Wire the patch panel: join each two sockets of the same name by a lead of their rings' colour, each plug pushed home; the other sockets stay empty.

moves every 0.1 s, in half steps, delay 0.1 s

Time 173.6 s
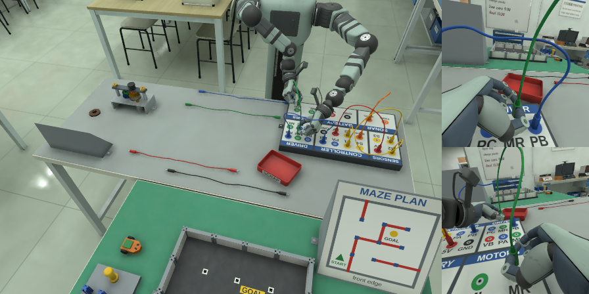C547 R577714511555556438428495431002t516528590i515547591m506538553r492536547e527642578 L568715467417555499502505600002t515472590i517452591m505462553r491464547e648666548

hold
hold
hold
R498510504496500500500 L500510502508500494500
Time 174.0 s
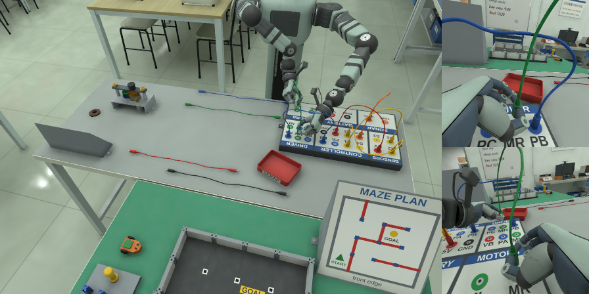C547 R577714511555556438428495431002t516528590i515547591m506538553r492536547e527642578 L568715467417555499502505600002t515472590i517452591m505462553r491464547e648666548

R498518504494500502500e500528492 L500520502515500487500
R498518502e494532490 L498518502514500489500
R498510502e488522494 L498510502
R498508502e496514496 L500508502
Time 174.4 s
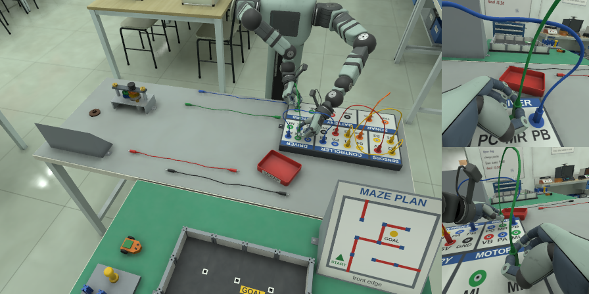C547 R576717511554555437428492431002t516528590i515547591m506538553r492536547e527646577 L568719467420560503502498600002t515472590i517452591m505462553r491464547e645665547

R500510504 L500510504
R500512504 L500512504
R500514504 L500514502t500491496i500509495
Rt500510496i502491495 Lt500489495i500510494
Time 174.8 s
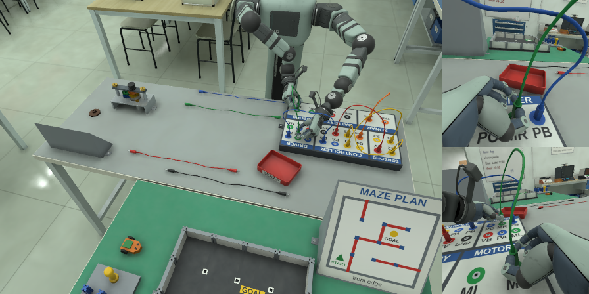C547 R576719511554555437428492431002t516528590i515548591m506538553r492536547e526649577 L568720467420560503502498600002t515472590i517452591m505462553r491464547e644667547

R500506502t500512495i502489494 L500512504t500488494i501512493
Rt500513494i503488493 Lt501486493i503513492
Rt500515492i502486491 L500508504t501485493i503515491
Rt501516491i502485490 Lt501483491i502516489
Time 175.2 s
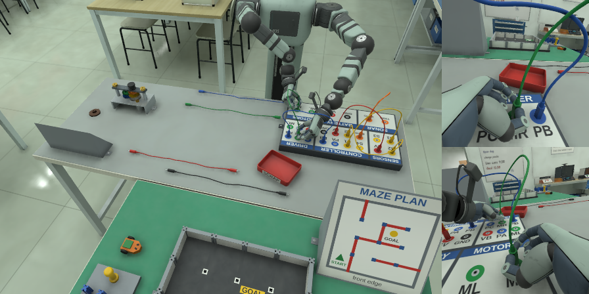C547 R576720511554555437428492431002t516528590i516548591m506538553r492536547e527649577 L568721467420560503502498600002t515472589i516452591m505462553r491464547e644667547

Rt501517490i504484489
hold
Li503517489
hold
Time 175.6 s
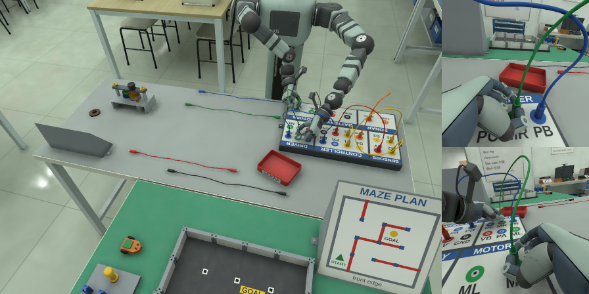C547 R576720511554555437428492431002t516529590i515548591m506538553r492536547e527649577 L568721467420560503502498600002t515471590i516452592m505462553r491464547e644667547

R500504504502500506500e502508498 L500506506494500494500
R500506504509502518500e504520494 L502510508485500487500
R500508506515504523500 L502512508485500481500e502498502
R500510506519504523500 L504516506493498476500
